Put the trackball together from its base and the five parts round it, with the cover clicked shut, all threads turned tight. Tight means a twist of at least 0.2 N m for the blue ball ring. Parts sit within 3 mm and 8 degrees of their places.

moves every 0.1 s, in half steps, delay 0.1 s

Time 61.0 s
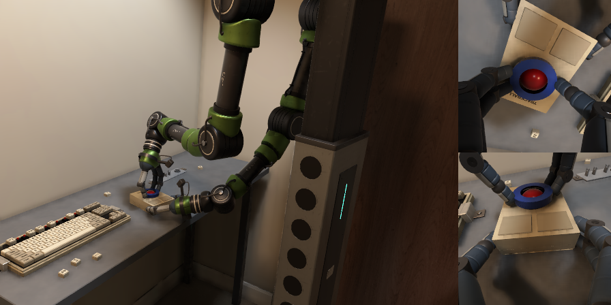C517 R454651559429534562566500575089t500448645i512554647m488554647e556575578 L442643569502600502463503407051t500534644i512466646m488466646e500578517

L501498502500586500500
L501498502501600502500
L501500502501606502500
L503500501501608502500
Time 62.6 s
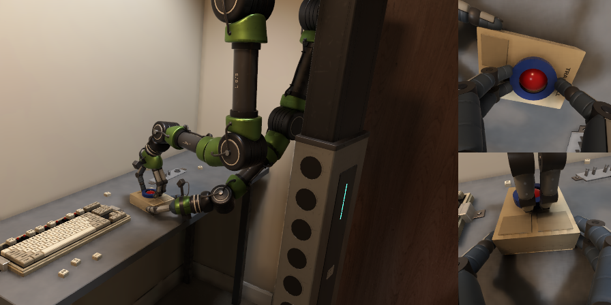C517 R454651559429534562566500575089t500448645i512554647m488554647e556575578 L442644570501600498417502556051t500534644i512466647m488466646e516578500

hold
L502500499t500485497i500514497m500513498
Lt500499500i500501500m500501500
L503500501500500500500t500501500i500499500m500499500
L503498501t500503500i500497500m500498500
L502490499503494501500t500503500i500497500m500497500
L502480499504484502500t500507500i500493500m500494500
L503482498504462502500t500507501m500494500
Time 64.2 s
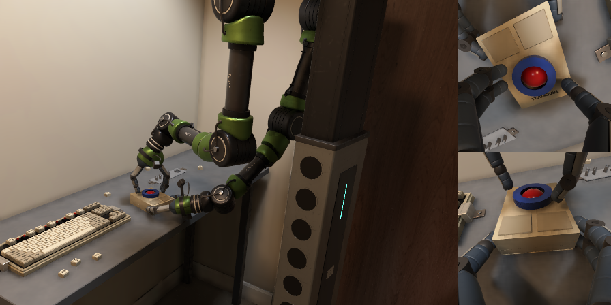C517 R455651559429534562566500575089t500448645i512554647m488554647e556575578 L442641570501600501410502457069t500543645i512457647m488458646e509579506

L502498499498408501500
L502506499499434498500
L503516498500458500500
hold
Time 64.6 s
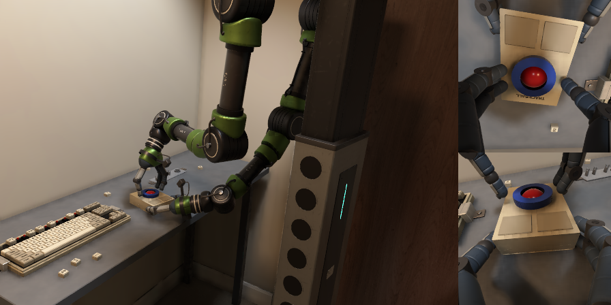C517 R454651559429534562566500575089t500448645i512554647m488554647e556575578 L442642570501600501441501419069t500543645i512457647m488458646e504579514

L504510500
L503502501
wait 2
Lt500496500i500504500m500504500
Lt500493500i500507500m500507500
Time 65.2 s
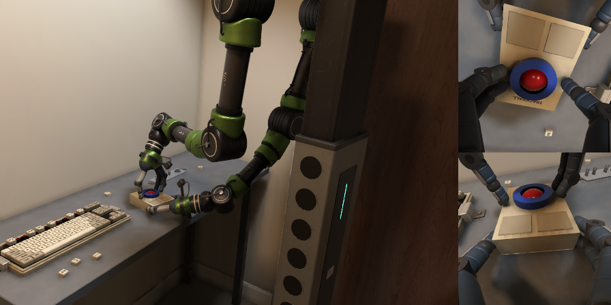C517 R455651559429534562566500575089t500448645i512554647m488554647e556575578 L442644569500600501446501416069t500543645i512457647m488458646e503578515

Lt500492500
Lt500497500i500503500m500503500
Lt500495500i500505500m500505500
Li500505500
Lt500498500i500502500m500502500
Lt500486497i500510498m500510498
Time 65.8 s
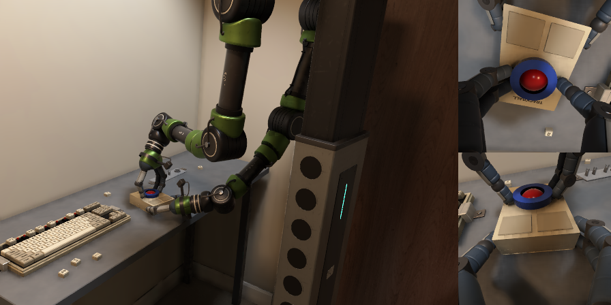C517 R455651559429534562566500575089t500448645i512554647m488554647e556575578 L442644569500600501446501416055t500536646i512465647m488464647e503578515

Lt500475493i500518496m500519496
Lt500469489i500524494m500524494
L503498501500504500500t500471490
L501498502500520500500t500470490i500525494m500525494
L501498502500544500500
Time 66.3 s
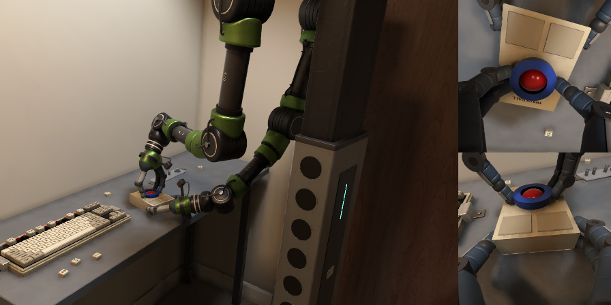C517 R455651559429534562566500575089t500448645i512554647m488554647e556575578 L442644569501600501445501416051t500533645i512465646m488465646e503578515

L501498502500570500500
L501498502500592500500
L501498502498604501500
L501498502499610503500
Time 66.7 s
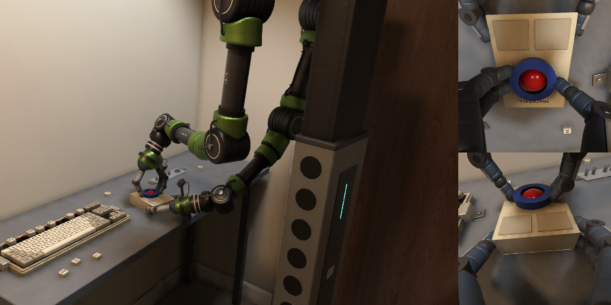C517 R455651559430534562566500575089t500448645i512554647m488554647e556575578 L442644570502600501421502438051t500533645i512465646m488465646e506579511

L501498502501612502500
L503498501501612502500
L503498501501612502500
L503498501501606502500
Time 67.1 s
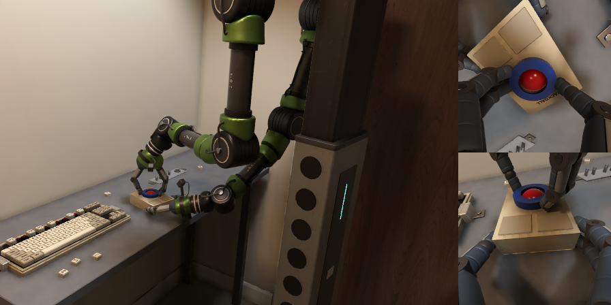C517 R455651559430534562566500575089t500448645i512554647m488555647e556575578 L442644570502600500400502496051t500533645i512465646m488465646e511579503

L503498501501590502500
L501498502501570502500
L501498502501544502500
hold
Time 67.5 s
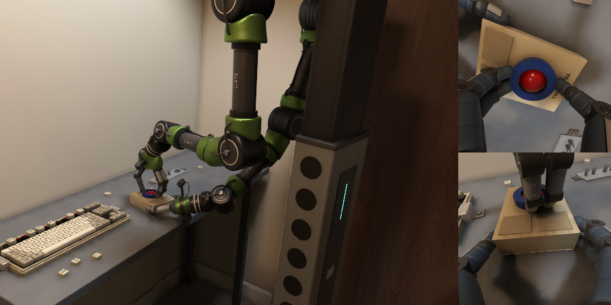C517 R455651559430534562566500575089t500448645i512554647m488555647e556575578 L442644570502600499410502544051t500533645i512465646m488465646e515578500

hold
hold
hold
hold
Lt500485497i500513498m500513498
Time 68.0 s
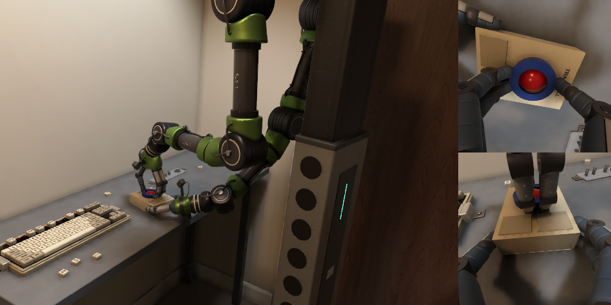C517 R454651559429534562566500575089t500448645i512554647m488554647e556575578 L442644570501600499417502556052t500534645i512465647m488464646e516578500

L503500501t500501500i500501500m500501500
Lt500501500i500499500m500499500
L503496501t500502500i500497500m500497500
L502488499501494502500t500503500i500497500m500497500
L502480499501484502500t500508500i500493500m500493500
L503482498500462500500t500508500i500494500
L503488498500438500500i500496500m500497500
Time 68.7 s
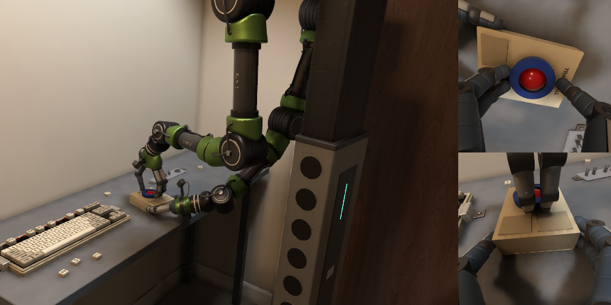C517 R454651559429534562566500575089t500448645i512554647m488554647e556575578 L442643570501600499416501554060t500538645i512461647m488460647e516578500

L502494499500414500500t500502501i500499500
L502498499500396500500
L502498499500386500500
L502498499499380503500
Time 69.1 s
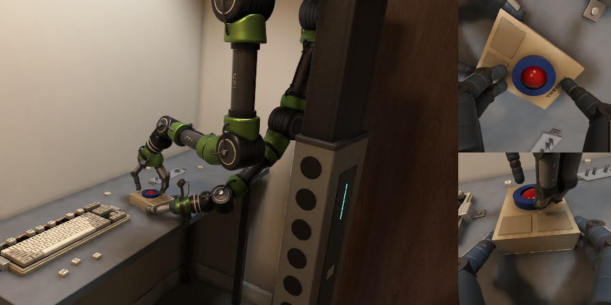C517 R455651559429534562566500575089t500448645i512554647m488554647e556575578 L442641570502600500401502515069t500543645i512457647m488457647e513578501

L500498500499380503500
L500498500499382503500
L502498499498392501500
L502498499498406501500
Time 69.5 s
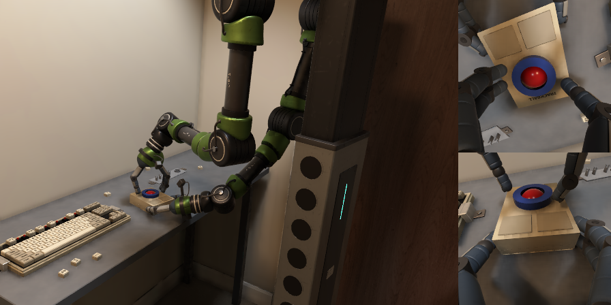C517 R455651559429534562566500575089t500448645i512554647m488554647e556575578 L442642570501600501410501457069t500543646i512457647m488457647e507579508

L504508500499434498500
L503516498499458498500
L502514499
L502508499
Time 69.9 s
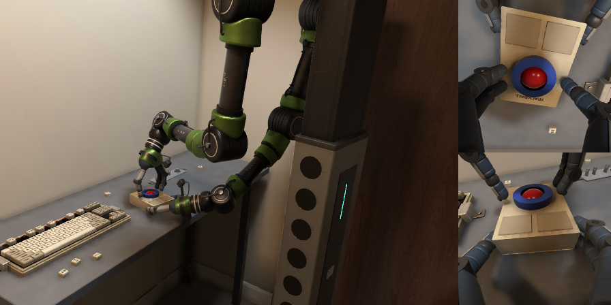C517 R455651559429534562566500575089t500448645i512554647m488554647e556575578 L442643569501600501443501418069t500543646i512457647m488457647e503579514

hold
L503500501
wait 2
Lt500492500i500508500m500508500
Lt500497500i500502500m500502500
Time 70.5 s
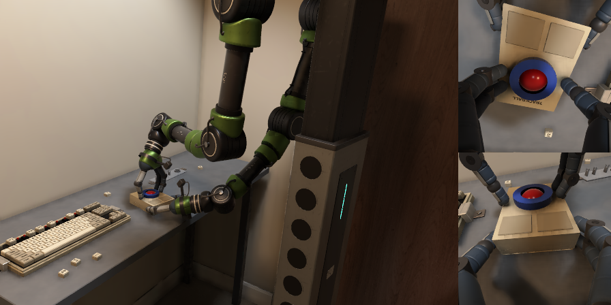C517 R455651559429534562566500575089t500448645i512554647m488554647e556575578 L442644569501600501446501416069t500543646i512457647m488457647e502578515

Lt500487498i500510499m500510499
Lt500476494i500519497m500519497
Lt500468490i500526495m500526495
Li500524495m500524495
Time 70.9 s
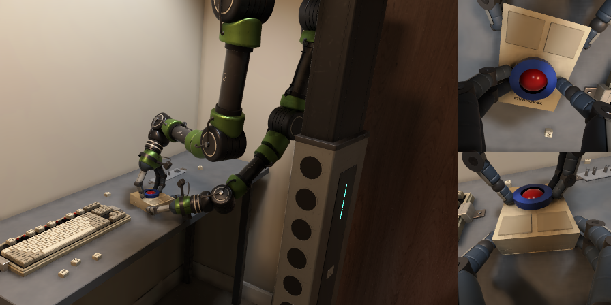C517 R455651559429534562566500575089t500448645i512554647m488554647e556575578 L442644569501600501446501416053t500534645i512465646m488464646e502578515

L503498501501512502500t500471490i500525494m500525494
L503498501501530502500
L501498502501558502500
L501498502500582500500
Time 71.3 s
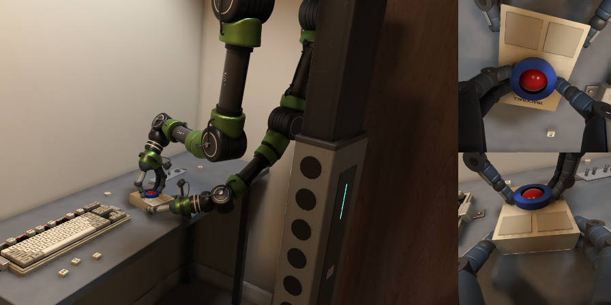C517 R454651559429534562566500575089t500448645i512554647m488554647e556575578 L442644569501600501441501419051t500533644i512466646m488465646e503579514

L501498502498600501500
L501498502499608503500
L503498501501612502500
L503498501501612502500
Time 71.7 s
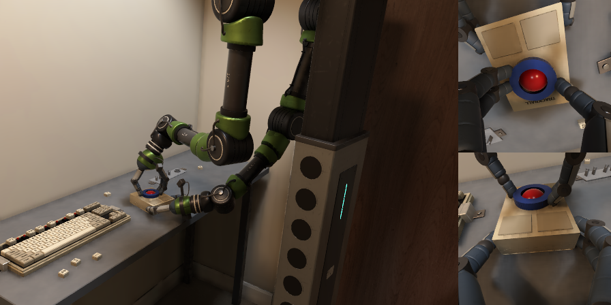C517 R455651559429534562566500575089t500448645i512554647m488554647e556575578 L442644570502600500409502458051t500533644i512466646m488465646e508579508

L503498501501612502500
L503498501501610502500
L501498502501598502500
L501498502501580502500
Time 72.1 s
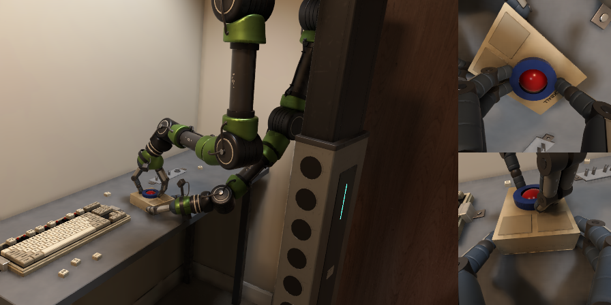C517 R455651559430534562566500575089t500448645i512554647m488554647e556575578 L442644570502600499402502520051t500533644i512466646m488466646e513578501

L501498502501556502500
L501498502501532502500
hold
hold
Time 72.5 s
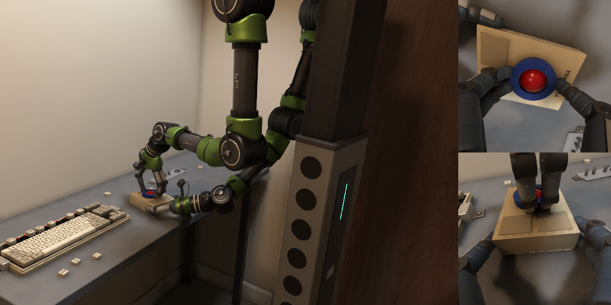C517 R455651559430534562566500575089t500448645i512554647m488554647e556575578 L442644570501600499416501554051t500533644i512465646m488465646e516578500

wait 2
L503500501t500478494i500519496m500519496
Lt500492499i500507499m500507499
Lt500501500i500499500m500499500
L502496499t500502500i500498500m500498500
L502488499500492500500t500503500i500497500m500497500
L503480498500480500500t500504500i500496500m500497500
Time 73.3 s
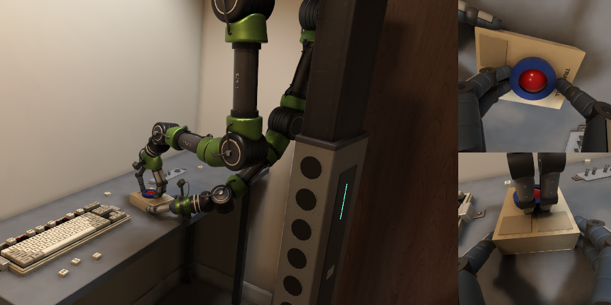C517 R454651559429534562566500575089t500448645i512554647m488554647e556575578 L442644570501600499417501556055t500535644i512464646m488463646e516578500

L504482500500452500500t500508500i500493500m500494500
L503488498500424500500t500507501i500495500m500495500
L502496499500396500500i500497500m500497500
L500498500499380503500
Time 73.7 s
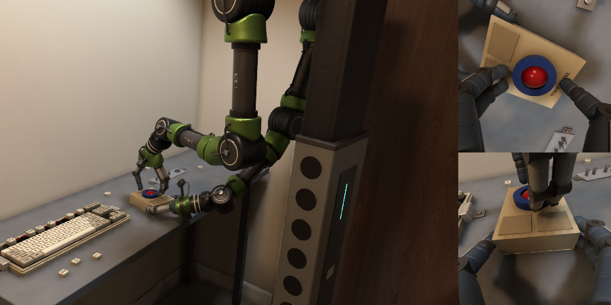C517 R455651559429534562566500575089t500448645i512554647m488554647e556575578 L442642570502600500405502530068t500543645i512458646m488458646e515578500

L500498500499370503500
L500496500499368503500
L502496499499366503500
L502498499498368501500
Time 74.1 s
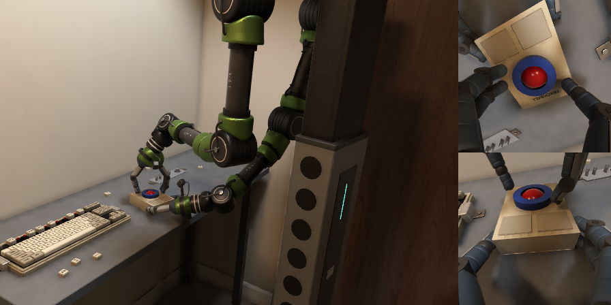C517 R455651559429534562566500575089t500448645i512554647m488554647e556575578 L442642570501600501408502460069t500544645i512458646m488458646e509579506

L502498499498376501500
L503500498499390498500
L503508498499418498500
L503516498499448498500
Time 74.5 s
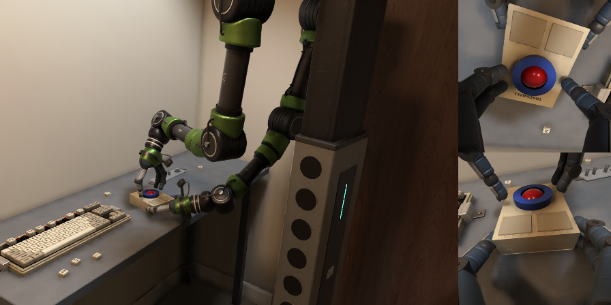C517 R454651559429534562566500575089t500448645i512554647m488554647e556575578 L442642569500600501454501411069t500544645i512458646m488458646e503578515

L502514499498474501500
hold
hold
hold
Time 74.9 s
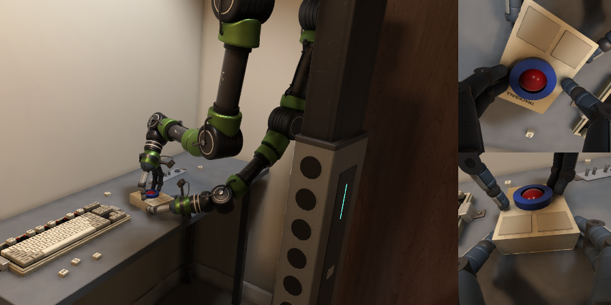C517 R455651559429534562566500575089t500448645i512554647m488554647e556575578 L442644569500600501470501405069t500544645i512458646m488458646e500578518

hold
Lt500492500i500509500m500509500
Lt500497500i500503500m500503500
Lt500487498i500510499m500510499
Lt500495500i500505500m500505500
Lt500495500
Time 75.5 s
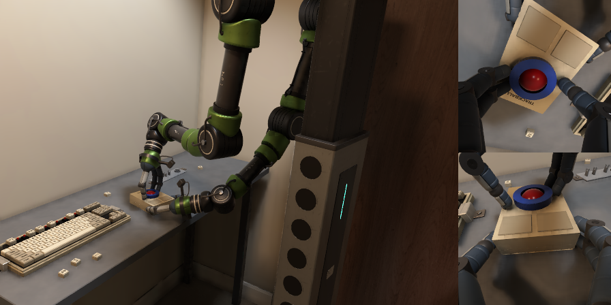C517 R455651559429534562566500575089t500448645i512554647m488554647e556575578 L442644569500600501470501405059t500538645i512463646m488463646e500578518

Lt500493500i500506500m500506500
Lt500481495i500514497m500514497
Lt500470490i500523494m500523494
L503500501500510500500t500470490i500524494m500524494
L503500501502530499500t500470490i500525494m500525494
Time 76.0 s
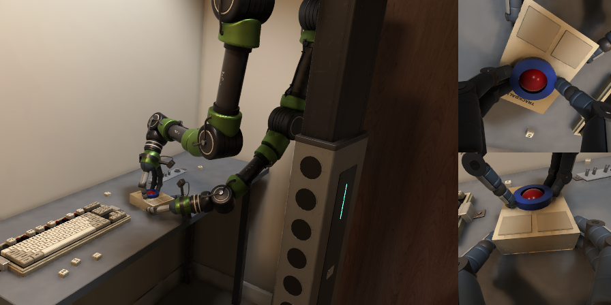C517 R455651559429534562566500575089t500448645i512554647m488554647e556575578 L442644569500600501470501405052t500533645i512465646m488465646e500578518

L501498502500558500500
L501498502500582500500
L502500503500600500500
L502500503500608500500
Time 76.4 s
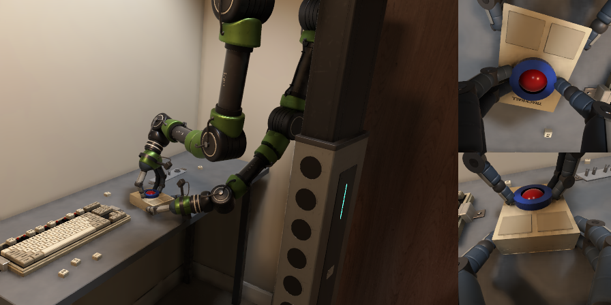C517 R454651559429534562566500575089t500448645i512554647m488554647e556575578 L442644569501600501441501419051t500533645i512465646m488465646e502578515

L501500502501606502500
L501500502501598502500
L501500502501586502500
L503500501501570502500
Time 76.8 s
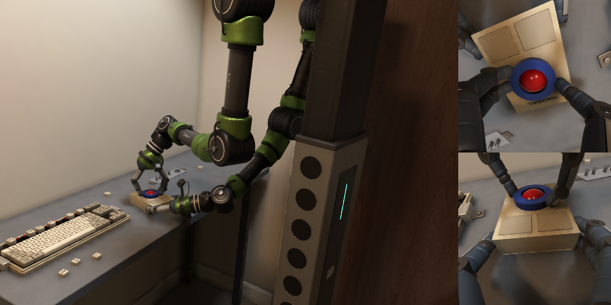C517 R455651559430534562566500575089t500448645i512554647m488554647e556575578 L442644570501600500406501465051t500533645i512465646m488465646e508579508

L503500501501560502500
L503500501500552500500
L503500501500550500500
L502500499500550500500
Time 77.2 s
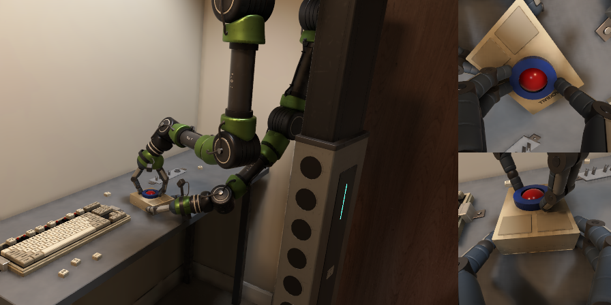C517 R454651559430534562566500575089t500448645i512554647m488554647e556575578 L442644570501600500400501499051t500533645i512465646m488466646e511579503

L503500498501550502500
L503500498501548502500
L502500499501538502500
L501500497500526500500i500527493
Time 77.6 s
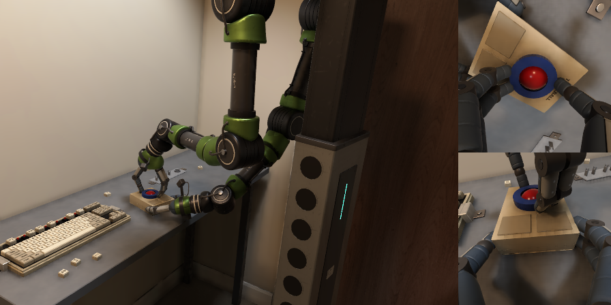C517 R454651558430534562566500575089t500447645i512554646m488554646e555575578 L442644571501600500403501524051t500533644i512464646m488467646e514578501

Rt500535496i500474499m500474499
hold
hold
hold
Rt500527499i500480500m500480500 Lt500478494i500521496m500517496
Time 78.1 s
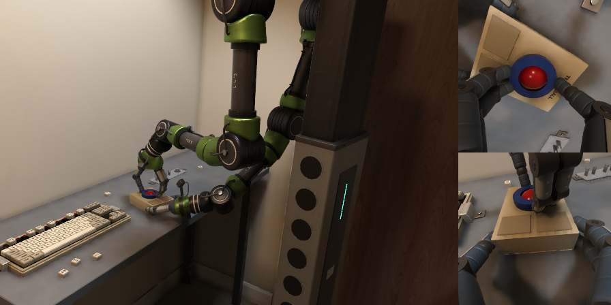C517 R454651558430534562567500575090t500447645i512553646m488553646e555575577 L442644570501600500405501531051t500533644i512464646m488467646e514578501

Rt500509500i500493500m500493500 L502502496t500492498i500507499m500506499
Rt500499500i500501500m500501500 Lt500501500i500499500m500499500
Rt500498500i500502500m500502500 L502500496t500502500i500498500m500498500
R506498499t500498500i500504500m500504500 L503492498t500503500i500497500m500497500
R512494493t500497500i500505500m500505500 L503482498t500504500i500495500m500497500
R528486478t500490500i500510500m500510500 L503458498t500510501i500490501m500491500
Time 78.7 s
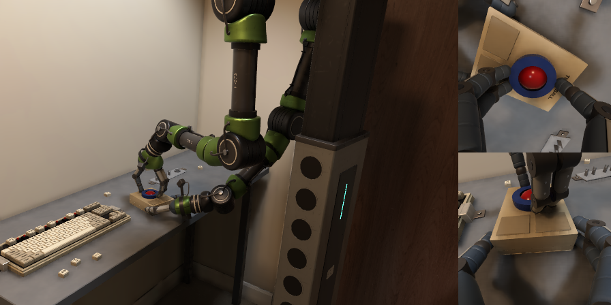C517 R455651559430534562566500575095t500443645i512555646m488555646e556575578 L442644570501600500405501532055t500535644i512462646m488464646e514578500

R543474464t500490500i500507500m500507500 L503434498i500493500m500492500
R549446458t500494500 L503406501i500497500m500495500
R546420464 L503392501t500502500i500501500m500498500
R532404475t500501501 L503396501
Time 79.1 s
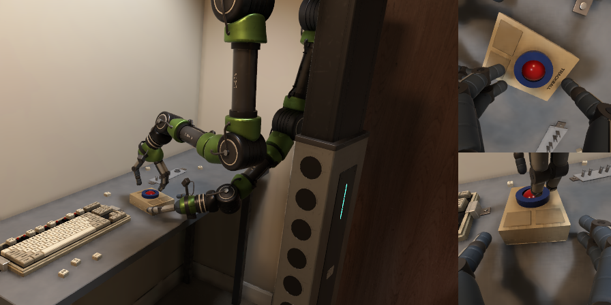C517 R460648554429534562566500575113t500434645i512564647m488564647e561576580 L442635570501600500405501533072t500544645i512455647m488456647e515578500

R519408488 L503414501
R507436496 L503446501
R502466499
hold
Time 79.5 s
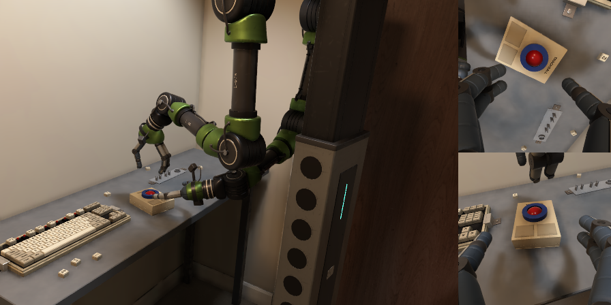C517 R464633551429535562566500575112t500434646i512564647m488564647e568578586 L442620570501600500405501533072t500545645i512456647m488456647e514578501

hold
hold
hold
hold
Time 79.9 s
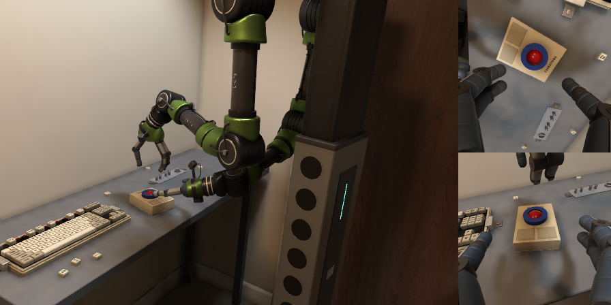C517 R463632551429534562566500575112t500434646i512564647m488564647e569578587 L442619570501600500405501533072t500545645i512456647m488456647e514578501

hold
hold
hold
hold
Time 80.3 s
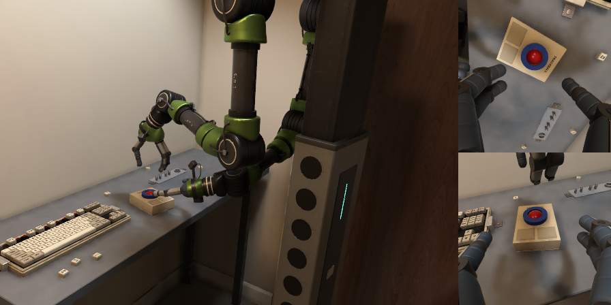C517 R463632551429534562566500575112t500434646i512564647m488564647e569578587 L442619570501600500405501533072t500545645i512456647m488456647e514578501

hold
hold
hold
hold
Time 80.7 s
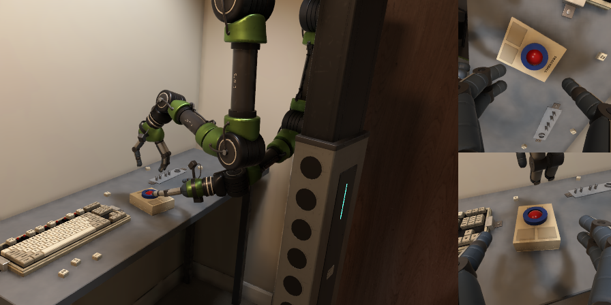C517 R463632551429534562566500575112t500434646i512564647m488564647e569578587 L442619570501600500405501533072t500545645i512456647m488456647e514578501

done
